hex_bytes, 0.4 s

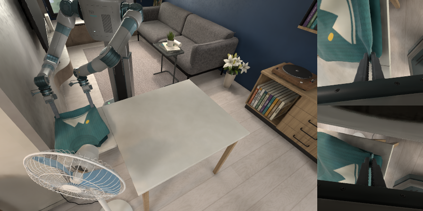R -694 897 791, 22 90 -38, -45 44 78, 7. L -484 898 907, 22 90 -39, -45 44 78, 8. Base. Camera 968, 2 70 72, 100 -3 0

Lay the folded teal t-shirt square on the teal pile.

7FE82D8078497FA800F8D80082D80684F7F9803F15800800800
